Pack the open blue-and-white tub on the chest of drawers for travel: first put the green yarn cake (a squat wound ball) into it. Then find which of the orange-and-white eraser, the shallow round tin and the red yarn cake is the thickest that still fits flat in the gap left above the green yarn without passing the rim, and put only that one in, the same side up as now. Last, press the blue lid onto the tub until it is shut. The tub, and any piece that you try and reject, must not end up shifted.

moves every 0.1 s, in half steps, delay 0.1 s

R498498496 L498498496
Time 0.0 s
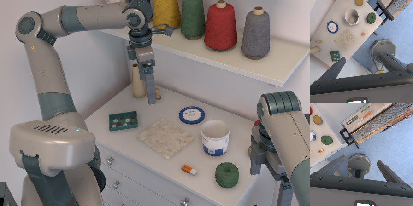C539 R548696392500600500521500402128e547639307 L474684493500600500521500402128e392631509

R498502496 L498502496
R498510496e502514504 L498510496e503512501
R497524499e502528504 L497522497e503526501
R497538499e502542504 L497538499e503542501
R497552499e502554504 L497552499e503552503
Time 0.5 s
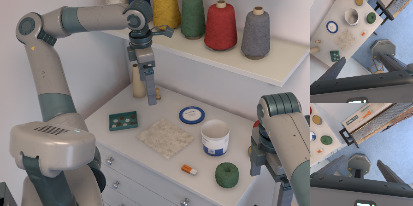C539 R548698392500600500521500402128e547640307 L474686492500600500521500402128e392633509

R499564498e503562501 L499564498e504560505
R498566496e503564501 L498566496e503562503
R498564496e503564501 L498562496e503562503
R498558496e501562502 L498558496e503560501
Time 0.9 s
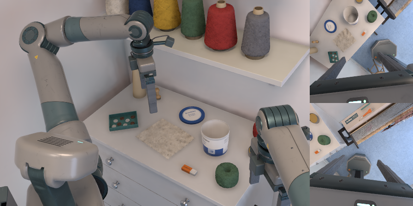C539 R548707392500600500521500402128e547649308 L474695493500600500521500402128e392641509

R498558496e501562502 L497556497e503560501
R499558498e501562502 L497558499e503560501
R499558498e501562502 L497558499e503560501
R497558499e502562504 L499558498e503560501
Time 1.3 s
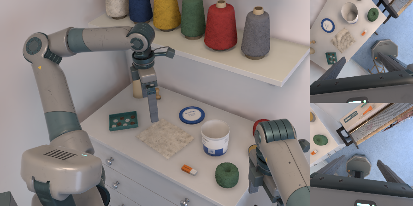C539 R548716392500600500521500402128e548658307 L474704493500600500521500402128e392651509

R497558499e501562502 L498558496e503560501
R497558497e501562502 L498556496e504560500
R498558496e501562502 L498558496e503560501
R498558496e501562502 L499558498e503560501
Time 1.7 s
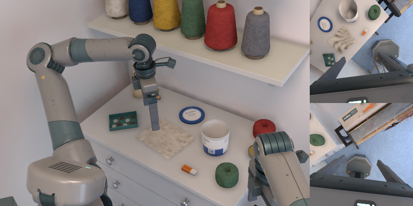C539 R548725392500600500521500402128e548667307 L474713493500600500521500402128e392660510

R499556498e501560502 L499556498e503558501
R499556498e501560502 L499556498e503558501
R499554498e501560502 L497554497e503558501
R499548498e499556503 L497548497e504554498
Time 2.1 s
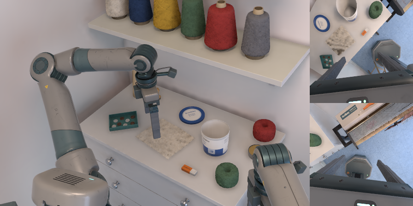C539 R548734392500600500521500402128e548676307 L474722493500600500521500402128e392669510

R497536497e497546503 L497536497e503544497
R497522497
hold
L498502496
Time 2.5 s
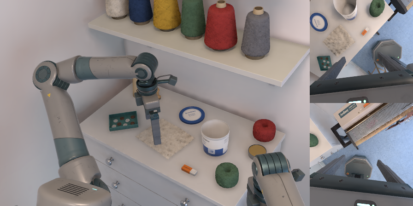C539 R548741392500600500521500402128e547683308 L474729493500600500521500402128e392676509

hold
hold
R499500498 L520510491500494500475
L544520486502486499500
